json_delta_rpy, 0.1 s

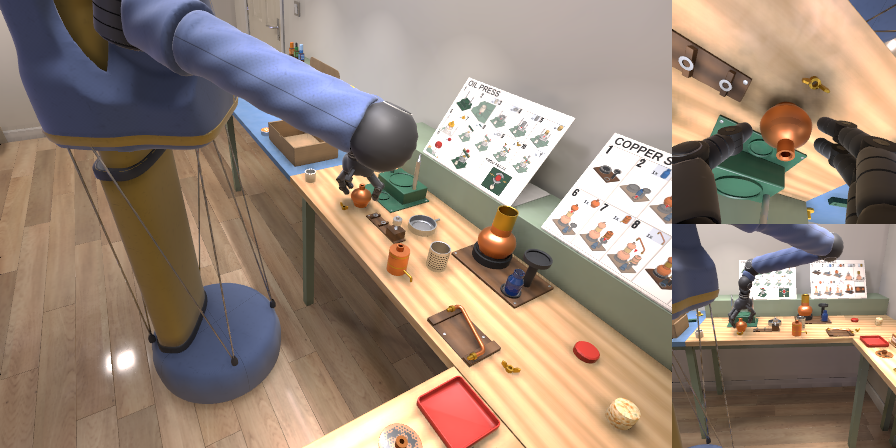R 589 64 60, 17 29 -94, -87 49 0, 84, tips 0 -53 176, 15 53 178, -15 52 178. Base. Camera 488 -1093 765, 1 81 -59, 100 2 4

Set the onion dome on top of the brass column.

{"arm": {"position": {"x": 0.8, "y": 1.5, "z": -4.0}, "grip": 0.50, "thumb": {"thumb_x": 0.0, "thumb_y": 7.6, "thumb_z": 0.0}, "index": {"index_x": 0.0, "index_y": -5.3, "index_z": 0.0}, "middle": {"middle_x": 0.0, "middle_y": -6.2, "middle_z": 0.0}}}
